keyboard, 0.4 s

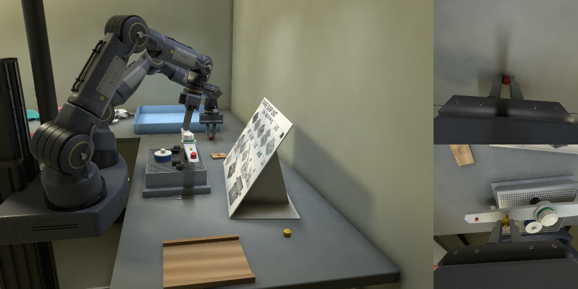R -109 284 1123, -24 97 -4, 17 0 -99, 17. L -24 437 1498, -1 100 0, -99 -1 -17, 17. Base. Camera 451, 0 30 95, 100 -1 0

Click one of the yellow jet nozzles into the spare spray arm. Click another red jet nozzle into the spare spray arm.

R> f4 s1 x17 L> x17
